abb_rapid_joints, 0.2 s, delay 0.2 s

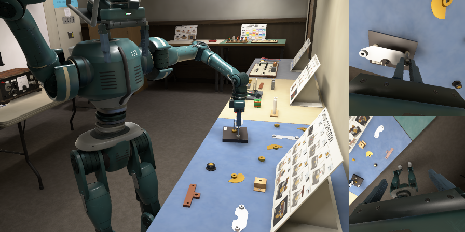R joints 152 27 -121 89 -38 97 -131, 393 -137 510, 0 0 -100, 0 -100 0, 110. L joints 93 105 -115 110 -99 71 -133, 269 517 94, -1 0 -100, 63 -77 -1, 15. Torso joints 494. Base. Camera 1123 -587 631, -72 60 -34, 65 76 -4
T_ROB_R: MoveAbsJ [152.1,27.0,-120.8,88.7,-37.7,97.1,-130.5], vmax, fine, tool0;
T_ROB_R: g_MoveTo 110.0;
T_ROB_L: MoveAbsJ [93.2,104.5,-114.8,110.3,-98.8,70.7,-133.2], vmax, fine, tool0;
T_ROB_L: g_MoveTo 14.9;
Set_torso [493.8];
Set_base [0.0,0.0,0.0];

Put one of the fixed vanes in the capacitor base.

T_ROB_L: MoveAbsJ [91.4,102.7,-117.3,108.8,-99.4,66.3,-132.6], vmax, fine, tool0;
T_ROB_L: g_MoveTo 0.4;
Set_base [-0.1,0.0,0.0];
